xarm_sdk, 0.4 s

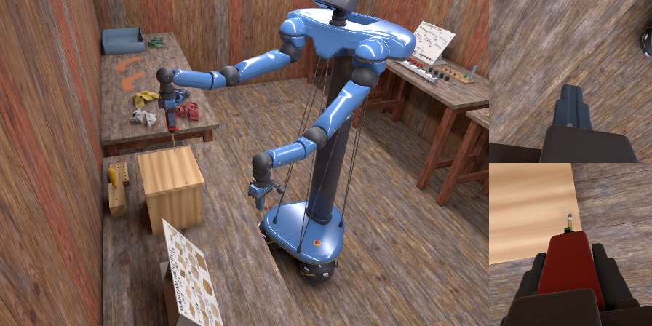R 734 -366 439, -1 0 -100, -41 -91 0, 46. L 711 203 274, 0 0 -100, -100 -6 0, 0. Base. Camera 1517 938 1300, -56 -58 -60, -72 69 2
right.set_servo_cartesian([733.9, -365.9, 438.9, 180.0, 0.4, -24.1])
right.set_gripper_position(416)
left.set_servo_cartesian([710.9, 203.3, 273.9, -180.0, 0.1, -86.5])
left.set_gripper_position(0)
base.move(0.0, 0.0, 0.0)

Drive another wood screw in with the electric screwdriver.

right.set_servo_cartesian([733.5, -365.4, 423.9, 180.0, 0.5, -24.1])
right.set_gripper_position(328)
left.set_servo_cartesian([711.0, 203.1, 273.7, -180.0, 0.1, -86.5])
base.move(-0.2, 0.1, 0.0)
